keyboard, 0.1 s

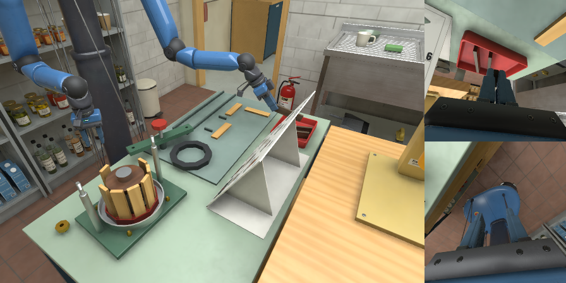R -459 565 767, 0 100 0, -94 0 -35, 42. L 258 510 926, 58 80 -13, 24 -1 97, 9. Base. Camera 1420, -1 60 80, 100 1 0

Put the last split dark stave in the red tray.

L> d16 f5 w3 x1
